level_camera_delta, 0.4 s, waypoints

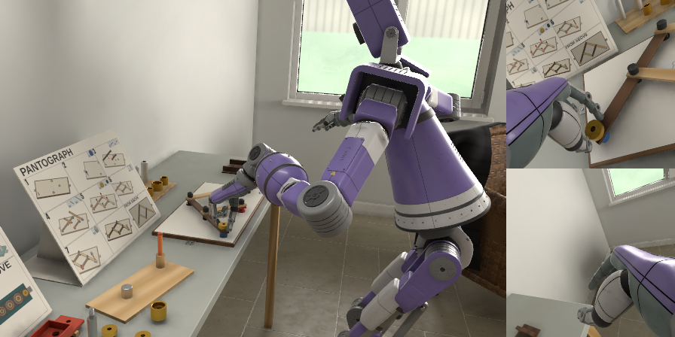R 271 421 1896, -81 58 12, 15 0 99, 19, tips 15 23 124, 15 71 126, 7 44 74, -10 40 66. L -58 551 1216, 0 100 0, 100 0 -2, 8, tips -2 -30 124, 32 -62 125, 7 -44 70, -10 -41 62. Base. Camera 1422, 1 30 95, 100 -4 0

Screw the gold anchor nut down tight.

R500500500500500500499t500500500i500501499m500500499r500500500 L500500500500500500509t519505499i482495499m500500500r500500499 B500500500
